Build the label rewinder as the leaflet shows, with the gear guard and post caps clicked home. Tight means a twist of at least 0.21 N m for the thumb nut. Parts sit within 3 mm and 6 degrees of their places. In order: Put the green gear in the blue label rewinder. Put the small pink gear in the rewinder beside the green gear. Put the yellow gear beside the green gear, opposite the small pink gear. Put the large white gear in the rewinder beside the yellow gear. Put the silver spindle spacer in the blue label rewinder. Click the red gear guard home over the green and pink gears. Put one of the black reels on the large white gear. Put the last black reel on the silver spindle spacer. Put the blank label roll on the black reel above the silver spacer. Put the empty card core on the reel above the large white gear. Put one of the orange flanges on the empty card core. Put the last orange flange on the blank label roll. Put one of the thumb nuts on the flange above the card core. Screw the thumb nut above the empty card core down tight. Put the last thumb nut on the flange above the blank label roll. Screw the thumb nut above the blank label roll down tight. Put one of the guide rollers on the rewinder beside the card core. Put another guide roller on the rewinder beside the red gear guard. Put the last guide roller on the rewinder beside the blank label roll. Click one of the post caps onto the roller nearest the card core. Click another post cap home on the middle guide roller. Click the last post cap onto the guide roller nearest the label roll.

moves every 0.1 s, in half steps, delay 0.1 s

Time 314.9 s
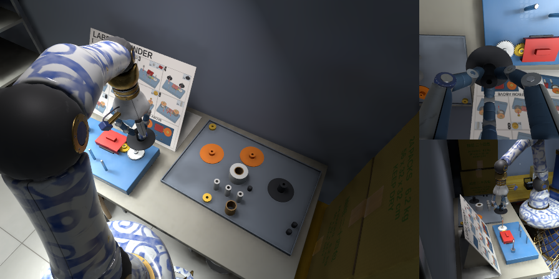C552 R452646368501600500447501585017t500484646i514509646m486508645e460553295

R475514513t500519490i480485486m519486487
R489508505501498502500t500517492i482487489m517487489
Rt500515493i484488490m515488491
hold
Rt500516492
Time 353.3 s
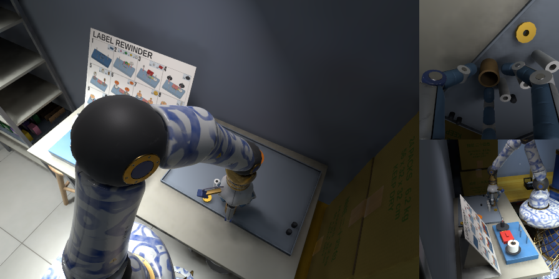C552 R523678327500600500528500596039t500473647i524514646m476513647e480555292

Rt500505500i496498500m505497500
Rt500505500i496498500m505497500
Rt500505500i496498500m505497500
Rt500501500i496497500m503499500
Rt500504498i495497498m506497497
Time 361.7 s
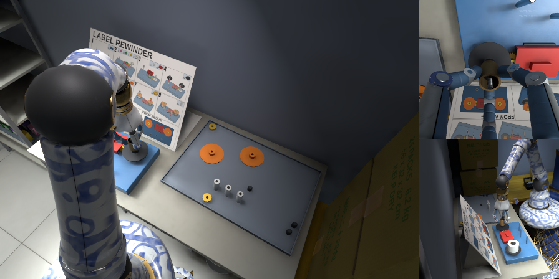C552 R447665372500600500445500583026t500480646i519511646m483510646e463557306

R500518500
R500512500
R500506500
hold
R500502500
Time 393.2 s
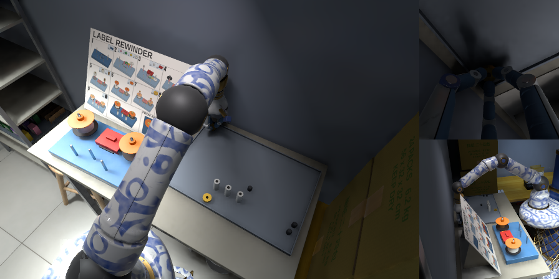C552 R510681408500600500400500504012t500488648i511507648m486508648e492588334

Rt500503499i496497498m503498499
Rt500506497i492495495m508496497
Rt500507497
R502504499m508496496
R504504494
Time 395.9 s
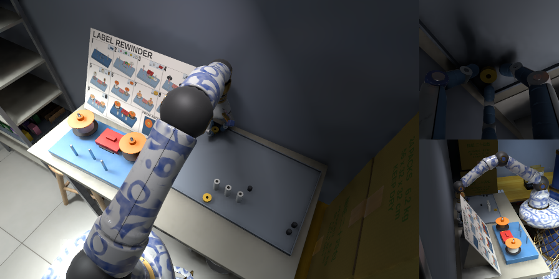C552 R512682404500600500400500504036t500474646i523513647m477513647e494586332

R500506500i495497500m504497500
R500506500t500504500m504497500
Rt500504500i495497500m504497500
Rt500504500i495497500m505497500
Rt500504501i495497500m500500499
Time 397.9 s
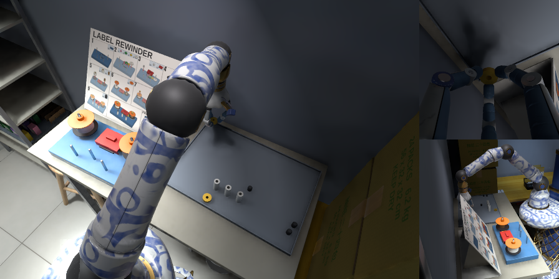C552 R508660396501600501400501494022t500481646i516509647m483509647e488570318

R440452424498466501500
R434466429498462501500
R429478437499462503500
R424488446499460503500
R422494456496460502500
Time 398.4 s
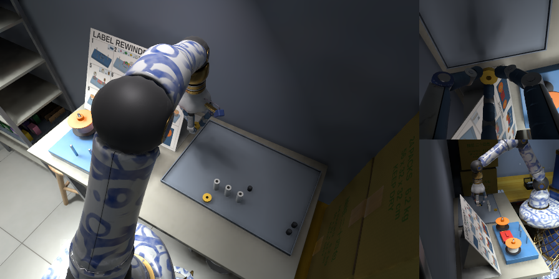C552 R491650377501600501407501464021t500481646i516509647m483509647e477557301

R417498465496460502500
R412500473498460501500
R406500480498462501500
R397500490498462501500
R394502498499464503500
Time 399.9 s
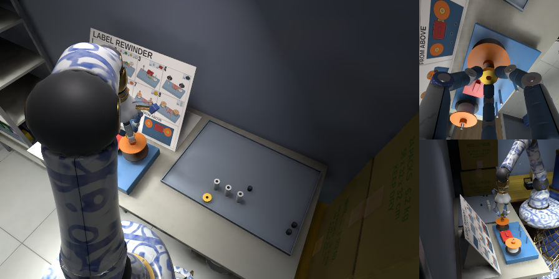C552 R447653371500600500443500418021t500481646i516509647m483509647e466555300

R501502502
R501504502
R500506500
R499508498i487492493
R500510500
R500510500
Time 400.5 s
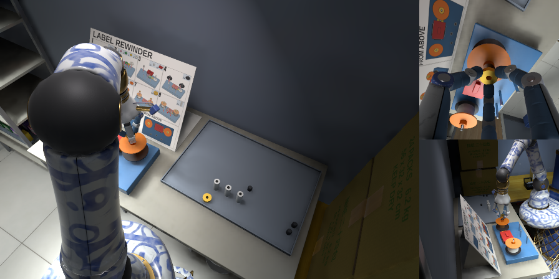C552 R447654371500600500443500418021t500481646i516509647m483509647e467555301

R500508500
R500508500
R500508500
R500508500
hold
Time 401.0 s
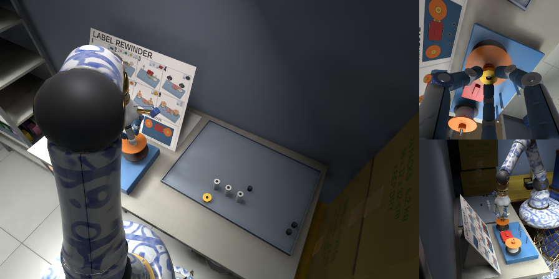C552 R447657371500600500443500418021t500481646i516509647m483509646e467555302

hold
R502502499500516500500t500512494i486491492m515492492
R502502499500536500500t500513494i485490492m516491492
R500502500500566500500
R502502499500590500500
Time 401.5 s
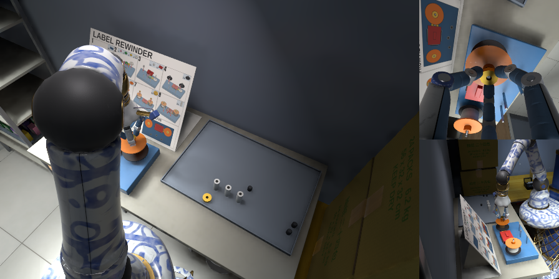C552 R447657371500600501430500429021t500481646i516508647m484509646e466555302

R502502499498604501500
R502502499498606501500
R502502499500608500500
R499502498500608500500i483491491
R499502498500608500500
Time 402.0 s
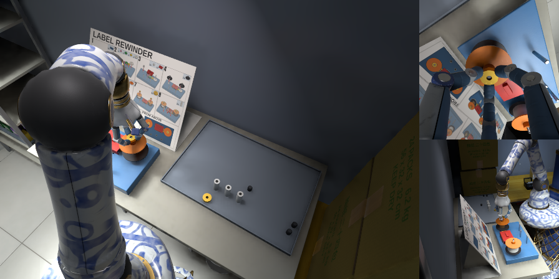C552 R447657371500600500401500515021t500481646i517508647m484509646e463555302

R499502498500608500500
R499502498500608500500
R499502498500606500500
R499500498501606502500
R499500498501608502500
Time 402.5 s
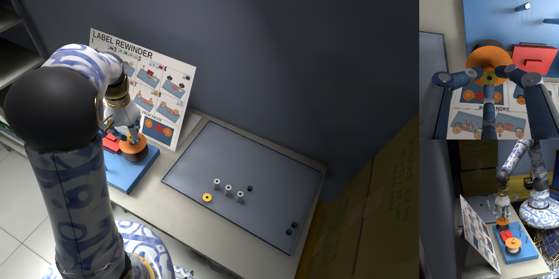C552 R447657371500600500456500590021t500481646i516509647m484509646e460554301

R499502498500608500500
R500502500498606501500
R500500500501606502500
R500500500501606502500
R497500499500606500500
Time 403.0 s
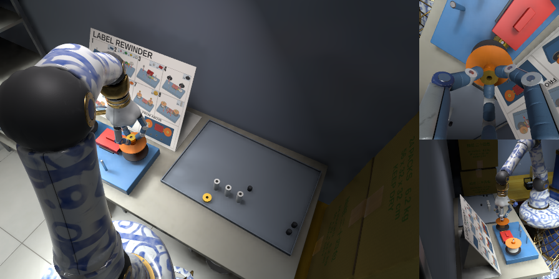C552 R447657371500600500550500587021t500482646i516509647m484509646e457554301

R498500501500606500500
R500500500500606500500
R500500500501606502500
R500500500500604500500
R500500500500606500500
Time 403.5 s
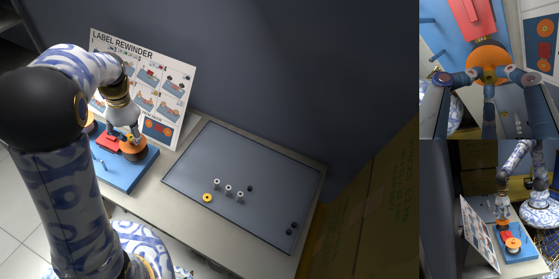C552 R447657371500600500600500508021t500481646i517508647m484509646e455554301

R498500501500606500500
R500500500502606499500i482492491m514490492
R500500500500606500500
R500500500500602500500t500510495i487494493m511492494
R500500500500578500500t500503498i495498498m504498498
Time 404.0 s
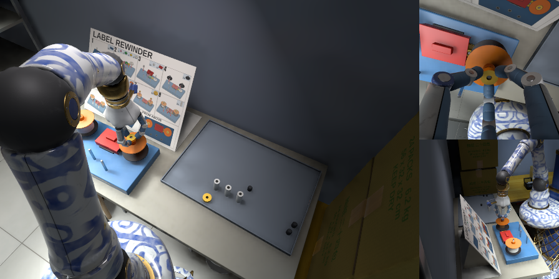C552 R447657371500600500563500422021t500481646i516509647m484509646e453554301

R500500500500548500500t500499500i501500500m500501500
R500502500500510500500t500499500i501500500m499501500
R500502500500474500500t500499500i501501500m499501500e509502500
R500502500500434500500t500498500i502501500m498501500
R502502499500406500500t500495500i505503500m496503500
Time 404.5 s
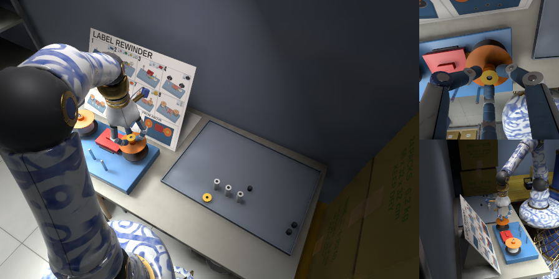C552 R447658371500600500551500414026t500479646i519510647m482510647e454555301

R500500500500394500500i504503499m496503500
R500500500500392500500m497502500
R500500500500390500500
R500500500500390500500i500501500
R500500500500390500500i499500500
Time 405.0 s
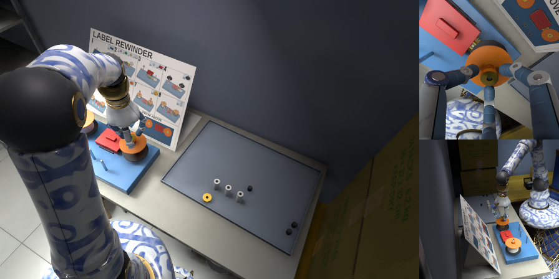C552 R447658371500600500600500494035t500475646i523513646m478513647e456554301

R500500500500392500500
R502500499500392500500
R500498500500390500500
R500498500500390500500
R500500500500392500500
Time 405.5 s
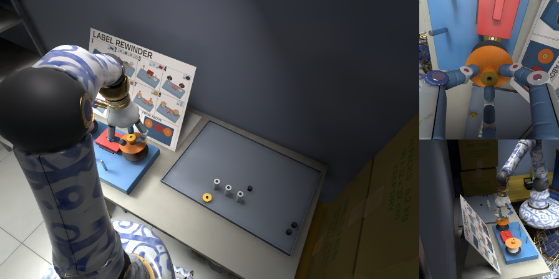C552 R447658371500600501559500581035t500475646i522513646m478513647e458554301

R500500500499392498500
R500500500499392498500
R500500500498390501500
R502500499498390501500
R500500500500392500500
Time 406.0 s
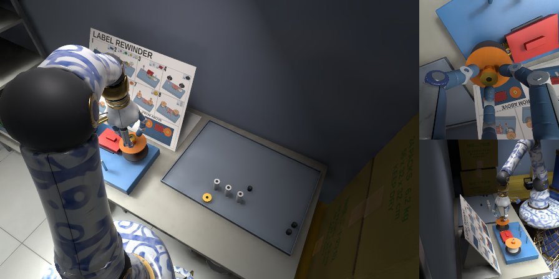C552 R447658371500600500464500593035t500475646i522513646m478513647e460555302

R500500500500392500500e517502504
R500500500500390500500
R501500502500390500500
R500500500502392499500
R500500500500392500500
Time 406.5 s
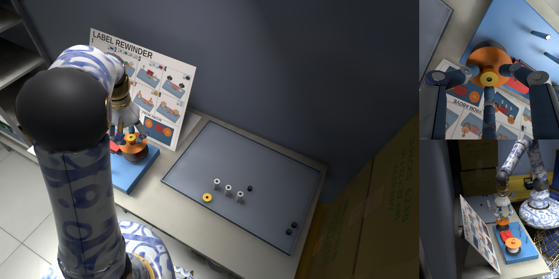C552 R447658371500600500402500520035t500475646i522513646m478513647e464555302

R500500500499392498500
R500500500500390500500
R500500500500390500500
R502498499500392500500
R500500500500392500500
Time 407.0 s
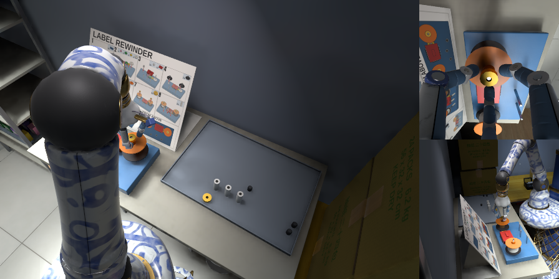C552 R447658371500600500430500428035t500475646i522513646m478513647e467556303

R500500500500396500500t500502500i498499500m502498500e524504505
R500500500500420500500t500504500i496498500m504497500
R500500500500450500500m504497500
R499500498500476500500t500504500i496498500m505497500
Rt500504500i496497500m505497500
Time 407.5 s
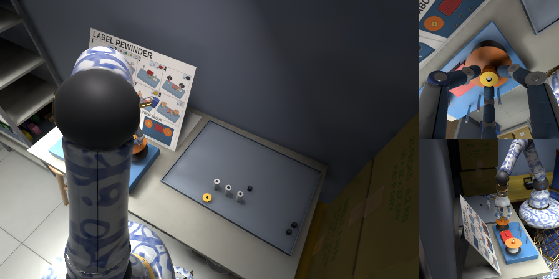C552 R447658371500600500494500400027t500478646i519511646m481510647e471557304

Rt500504500m505498500
R500500500500500500500t500502499i497498499m504498498
R500500500500502500500t500506497i491495495m509495495
R500500500500516500500t500511495i485492492m515491491
R501500502500534500500t500512494i484491491m516491490
R501500502500566500500i485491492
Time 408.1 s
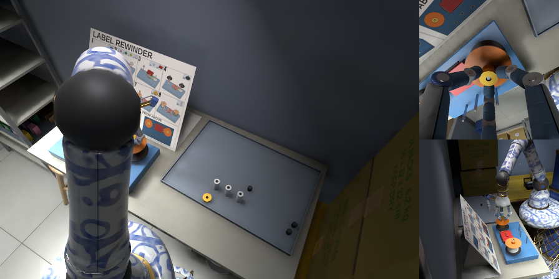C552 R447658371500600500488500401021t500481646i516510646m485509646e471557304

R502500499500594500500m514490492
R502498499502606499500m514489492
R502498499502608499500i485492492
R500498500500610500500
R502498499500610500500
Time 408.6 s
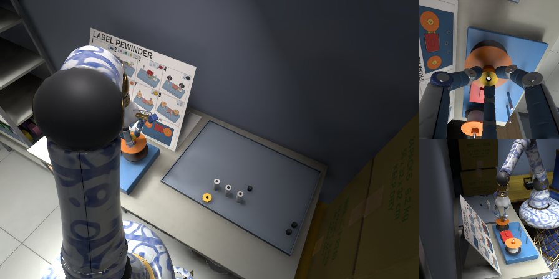C552 R447658371500600500416500445021t500481646i516510646m485510646e466555303

R502498499500608500500
R502498499500608500500
R502498499500610500500
R502498499500610500500
R502498499500608500500m514488491
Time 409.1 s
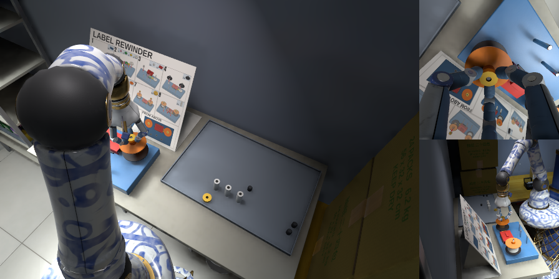C552 R447658371500600500409500541021t500481645i516510646m485510646e462555302

R502498499500608500500
R501498497500608500500
R501498497500610500500
R501498497500610500500
R501498497500610500500
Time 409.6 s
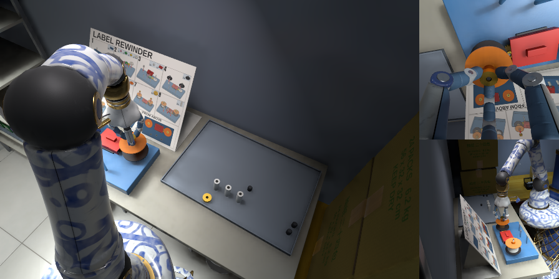C552 R447658371500600500486500599021t500481645i516510646m485509646e459555302

R499498498500608500500
R499498498500608500500
R499498498500608500500
R499496498501610502500
R499496498501610502500
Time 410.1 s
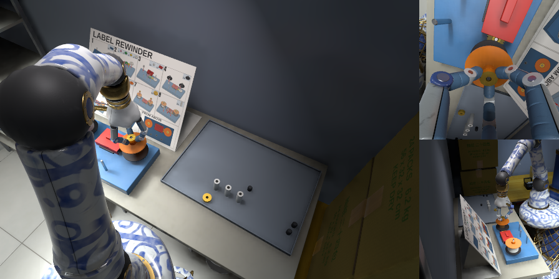C552 R447658371500600500575500566021t500481646i516510646m485509646e457554302

R499498498500608500500
R497498499500608500500
R497496499500610500500
R497496499500610500500
R497496499500608500500
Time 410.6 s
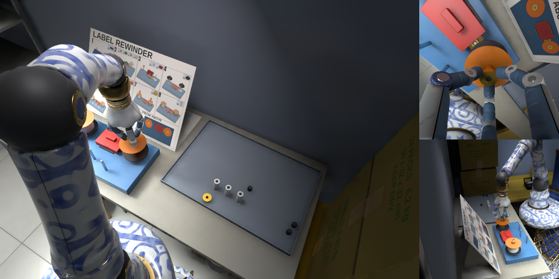C552 R447658371500600500596500472021t500481646i516510646m485509646e454554301

R498496501500608500500
R498496501500604500500t500508497i489493494m510491494
R498498501500582500500t500503499i496498498m504497498
R498498501502550499500t500499500i501500500m499500500
R498498501502510499500t500499500i501501500m499501500
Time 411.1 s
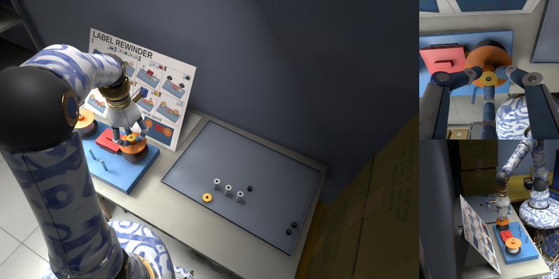C552 R447658371500600500541500409022t500480646i517510646m484510646e453554301

R500498500500474500500t500498500i501501500m498500500
R500498500500434500500t500497500i501501500m498500500
R500500500500406500500t500497500i502501500m497501500
R500500500500392500500t500499500e516502502
R500500500500392500500i502501500m497502500
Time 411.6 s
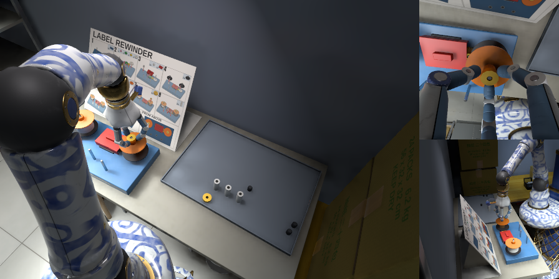C552 R447658371500600500579500438029t500477646i519512647m481511647e454554301

R502500499500392500500t500499500i502500500
R500500500499390498500i502500500m498501500
R500500500499392498500t500498501
R500500500500392500500
R502500499500390500500
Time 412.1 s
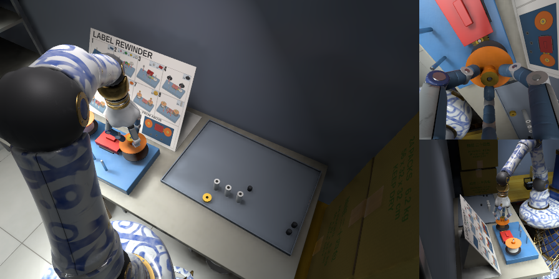C552 R447658371500600500594500533034t500475646i522512647m479512647e457555301

R502500499500390500500
R500500500498392501500
R500500500498392501500
R500498500500392500500
R500498500500392500500
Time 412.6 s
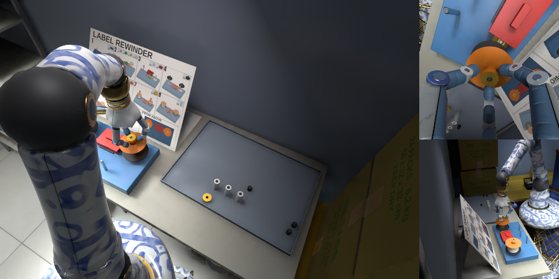C552 R447658371500600500523500597034t500475647i522512647m478512647e459555302

R500500500500390500500
R501500502500390500500
R500500500499392498500
R500500500499392498500
R500500500500390500500
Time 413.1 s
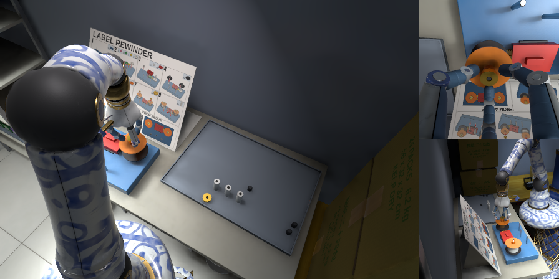C552 R447658371500600500431500572034t500475647i522512647m478512647e461555302

R500500500500390500500
R500500500500392500500
R500500500500392500500e521502502
R502498499500390500500
R502500499500390500500
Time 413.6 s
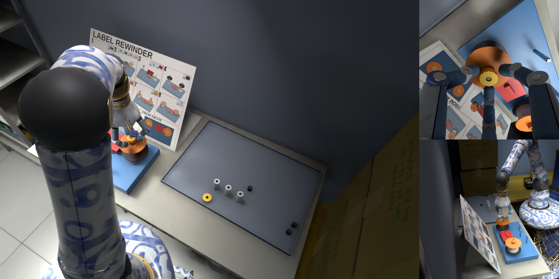C552 R447658371500600500402500480034t500475647i522512647m478512647e465555303

R500500500500392500500
R500500500500392500500
R500500500500390500500
R500500500500396500500t500504500i497499500m503499500
R500500500500420500500t500506500i495498500m505497500
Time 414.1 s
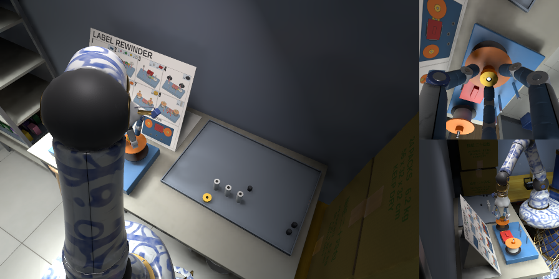C552 R447658371500600500464500407034t500475647i522512647m478512647e470556304

R500500500500450500500t500506500
R500500500500476500500t500506500i496497500m505497500
R499500498500492500500t500501500i496497500m502499500
Rt500500499i496497500m500500499
Rt500505498i496498498m505497498
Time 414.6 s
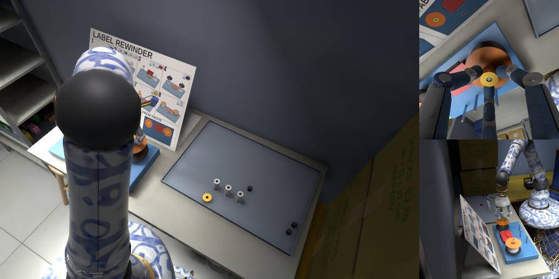C552 R447658371500600500496500400024t500479648i517510647m482510647e471557304

R500500500500502500500t500511495i492496495m510495495
R500500500500516500500t500514495i489494494m514493494
R500500500500534500500i489494494m513493494
R499500498500566500500t500511495m512492494
R499498498500594500500t500512495i486494493m513490493
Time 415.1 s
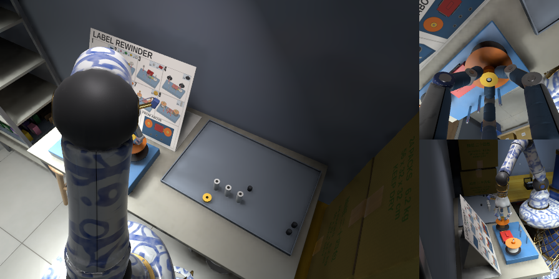C552 R447658371500600500478500402021t500482647i517508646m484511646e469556304

R499498498500606500500t500513494i485494492m514489492
R499498498500608500500t500515493i483493491m515488491
R500498500500608500500
R500498500500610500500
R498498501500610500500m515488491
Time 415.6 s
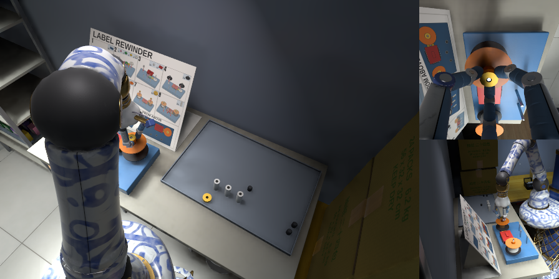C552 R447658371500600500407500463021t500482647i516508646m484510646e465555303

R498498501500610500500
R500498500500608500500
R500498500500608500500i483494491m515487491
R500498500500610500500
R500498500501610502500
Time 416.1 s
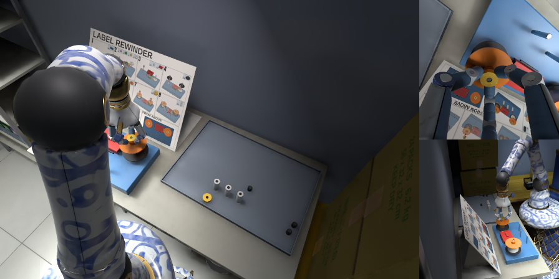C552 R447658371500600500419500559021t500482647i516509646m484510646e461555302

R500498500502608499500
R500498500500608500500
R501498502500610500500
R501498502500610500500
R502498499501608502500
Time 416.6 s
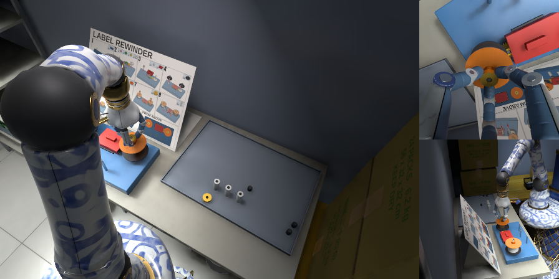C552 R447658371500600500506500600021t500482647i516509646m484510647e458555302

R502498499501608502500
R502496499500610500500
R502498499500610500500
R502498499500608500500
R502496499500608500500
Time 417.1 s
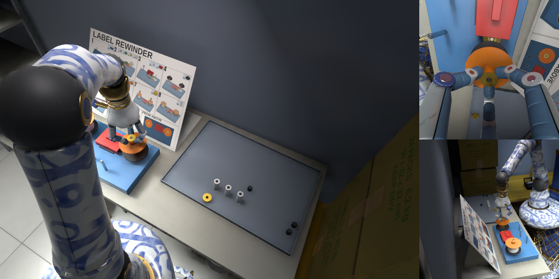C552 R447658371500600500587500549021t500482647i516509646m484510647e456555302

R501496497500610500500
R501496497502610499500i483494492
R501496497500610500500
R499496498500608500500
R499498498500608500500
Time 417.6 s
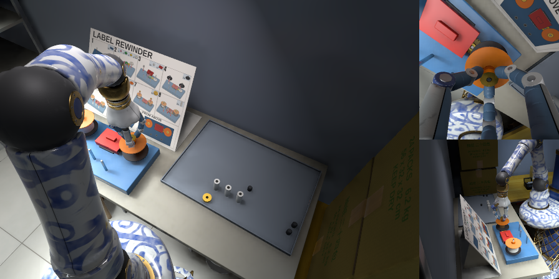C552 R447658372500600500588500453021t500482647i516509646m484510647e454555301

R499496498500604500500t500511495i487496494m512490493
R499498498500580500500t500504499i495498498m504496498
R499498498500548500500t500499500i501500500m499500500
R499498498500510500500t500499500m499500500
R499498498500474500500t500498500i501501500m498501500
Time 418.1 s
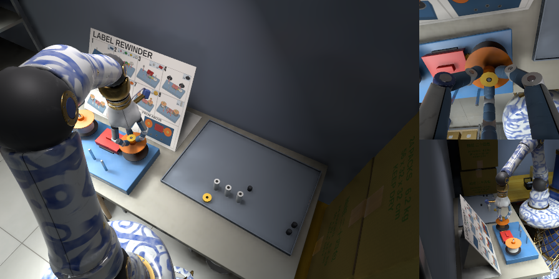C552 R447658371500600500538500408024t500480647i517509647m483510647e453554301

R499498498500436500500t500498499i501502499
R499500498499406498500t500495499i504503499m496503499
R500500500499392498500i505503499
R500500500500390500500i504502500m497501500e516500502
R502500499500392500500i501501500
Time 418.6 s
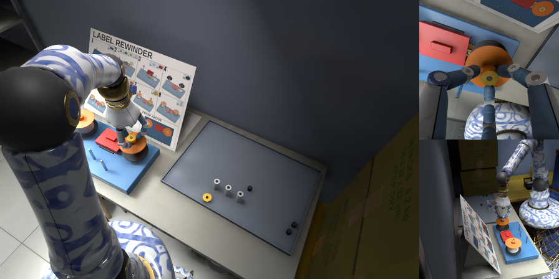C552 R447658371500600500590500456034t500475646i521512646m479513646e455554301

R503500501500392500500
R498500501500392500500i500500501
R500500500500392500500
R502500499500390500500
R500500500500390500500
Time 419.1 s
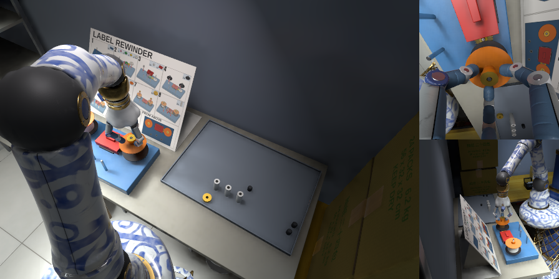C552 R447658371500600500586500551035t500474646i522513647m478512647e457554301

R500500500500392500500
R500500500499392498500
R500500500499390498500
R500498500498392501500
R500498500498392501500
